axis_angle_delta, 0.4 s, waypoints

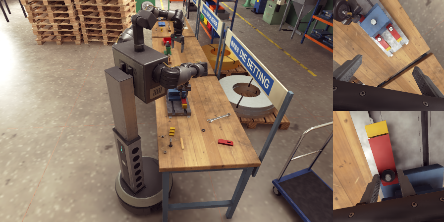R 497 25 95, 0 0 -100, -81 59 0, 38. L 590 230 447, 0 0 -100, 0 100 0, 110. Base. Camera -631 -1040 1163, 51 59 -62, 76 -65 1

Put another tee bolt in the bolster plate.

right position: 0.0 0.0 4.3; rotation: -0.43 0.08 0.90 0.6
left position: 0.0 0.0 0.1
base: 0.0 0.0 0.0
